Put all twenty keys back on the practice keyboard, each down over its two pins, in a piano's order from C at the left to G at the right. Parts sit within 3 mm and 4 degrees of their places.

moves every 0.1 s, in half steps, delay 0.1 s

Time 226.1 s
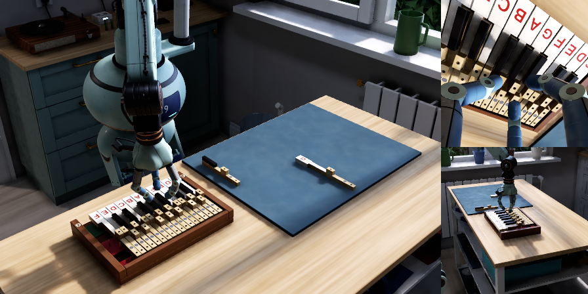C531 R466685508504600502575495566034t500474646i522513647m478512646e455560568

R568498583500500502500
R570500583500498502500
R570500581500498502500
R570502581498500502500
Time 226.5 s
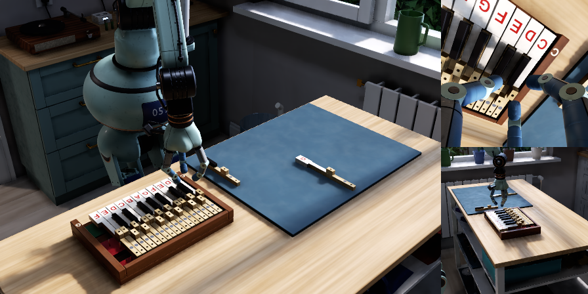C531 R480685524502600501575497567034t500474646i522513647m478512646e462555575

R568506581498500504500
R566516579
R559526571
R541534547
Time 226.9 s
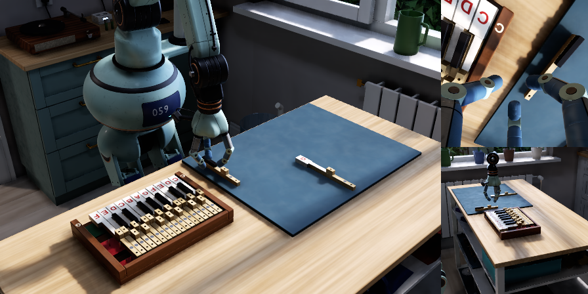C531 R495687541500600500574500567034t500474646i522513647m478512646e471552583

R518532521
R506520506
hold
hold
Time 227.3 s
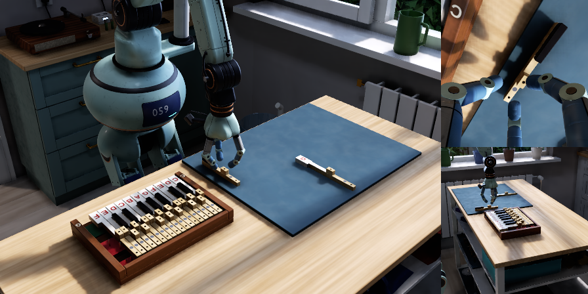C531 R500693548500600500574500567034t500474646i522513647m478512646e477555583

hold
R500506500
R498512502
R496518504
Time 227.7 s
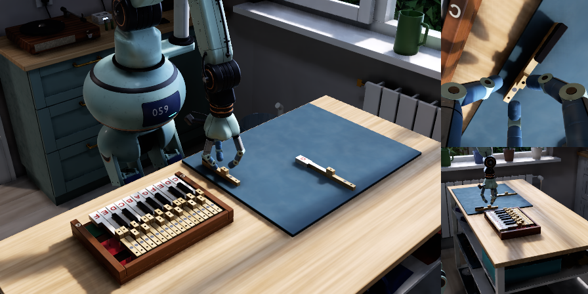C531 R500693548500600500574500567034t500474646i522513647m478512646e477555583

R496524504t500505500i495497500m504498500
R498526502
R500524500
R500514500t500505500i495497500m504498500
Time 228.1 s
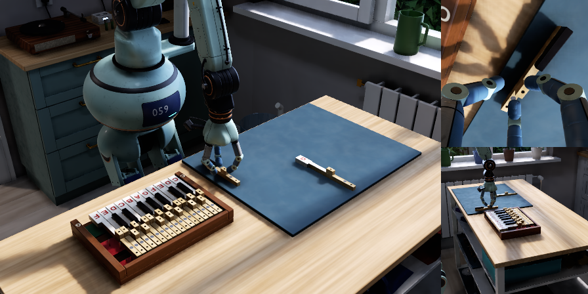C531 R500699548500600500574500567027t500479646i518510647m481511646e478559580

R500508500i499500499m501499500
Rt500505500i499500499m499500500
Rt500505500
Rt500505500m500501500
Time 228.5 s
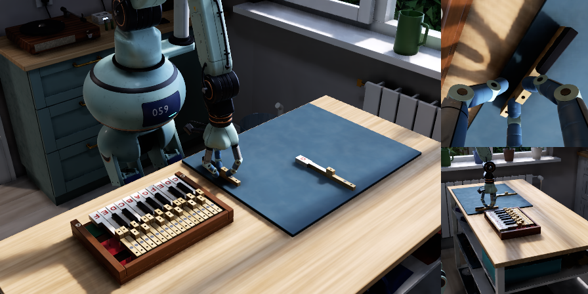C531 R500700548500600500574500567023t500484646i517510647m481510647e479560580

Rt500505500
Rt500505500i500501500
Rt500505500
Rt500505500
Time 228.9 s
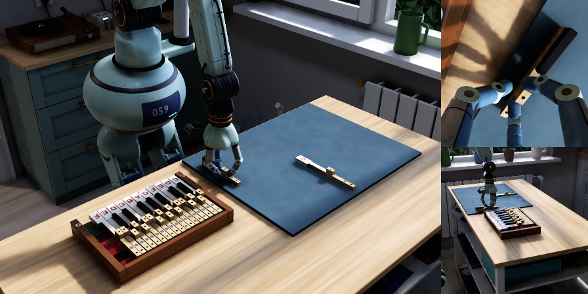C531 R500700548500600500574500567019t500490647i517510646m480511647e479560580

Rt500505500
Rt500501499i498499499m503499499
Rt500503497i494496497m507496497
Rt500503497i492495496m509495496
